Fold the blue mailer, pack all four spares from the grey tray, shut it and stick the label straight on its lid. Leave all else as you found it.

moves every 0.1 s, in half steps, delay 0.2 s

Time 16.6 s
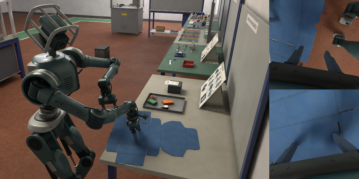C525 R514725558526597497487500401110e461656498 L467708593521598497403521512058e468647668

R497518483 L495532489497500483481
R495518465 L495532489498500482500
R493518449 L495530487498500482480
R492518441 L496530488499500484500
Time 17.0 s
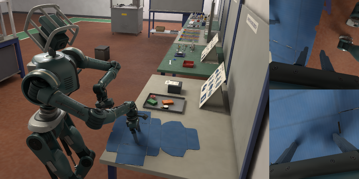C525 R514725557527596496488499401109e460656497 L466715591533594496406533512030e468653665

R492518444 L495528489499500484478
R494518455e486498461 L497524491499500487500
R495520465 L497516493498500492500
R497528476
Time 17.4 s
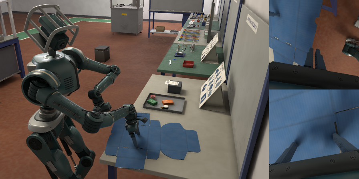C525 R513725547527596496488499401109e458655489 L464720588543590495411544511000e467659660

R497534486 L501502498
R496536488
hold
hold
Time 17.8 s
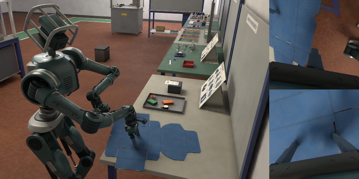C525 R513725546527596496488499401109e457655488 L464721588545589494412545511000e467660660

hold
hold
L506502499
L507502497
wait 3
